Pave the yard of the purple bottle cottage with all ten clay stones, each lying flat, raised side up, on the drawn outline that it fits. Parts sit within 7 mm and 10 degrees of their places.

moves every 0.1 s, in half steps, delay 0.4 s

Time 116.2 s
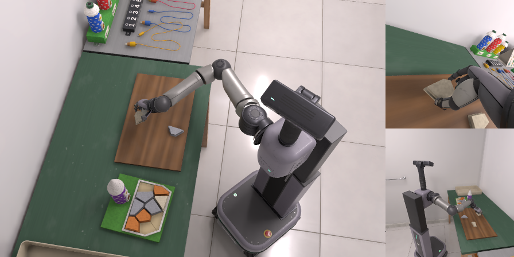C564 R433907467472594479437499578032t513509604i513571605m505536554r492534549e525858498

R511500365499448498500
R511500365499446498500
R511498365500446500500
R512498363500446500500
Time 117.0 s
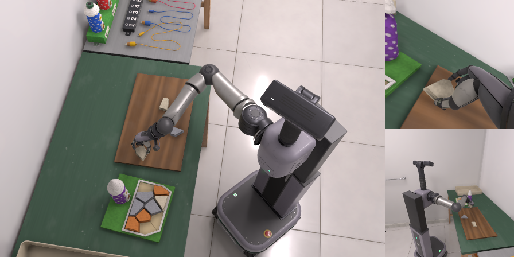C564 R437907423490594467404499529033t513509605i513571605m505537553r491536547e513857491

R512498363498448501500e442496429
R512498363500448500500e444498422
R512498363500448500500e447500417
R514498362500446500500e451500408
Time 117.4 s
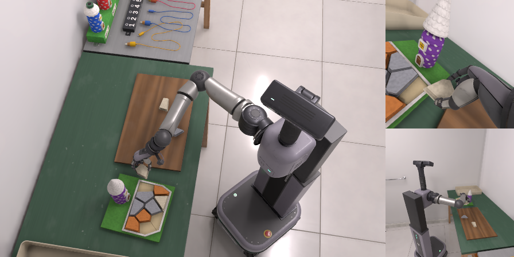C564 R439907401499594466400499500033t513509605i513571605m505537553r491536547e503855482

R514500362500446500500
R514504362498448501500
R512510366498448501500
R511516372498450501500
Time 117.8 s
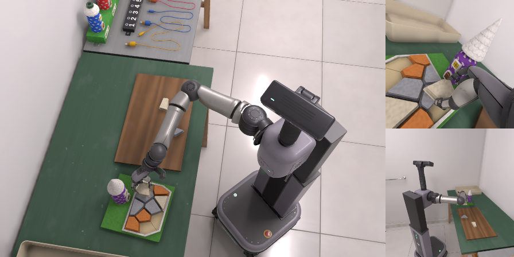C564 R441907379510594467404500471033t513509605i513571605m505537553r491536547e494854470

R512520392498456501500
R509524420498466501500
R508522452500478500500t500508500
R504518476
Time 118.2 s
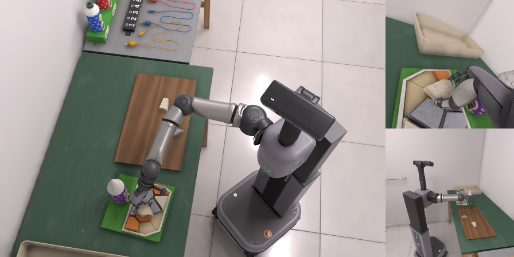C564 R443908357519594471417500444033t513509605i513571605m505537553r491536547e487854453

R504512492
hold
hold
hold
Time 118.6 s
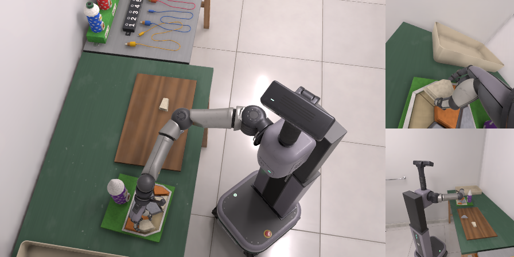C564 R445912345524594475429500430033t513509605i513571605m505537553r491536547e485858438

hold
hold
hold
R504498502
hold
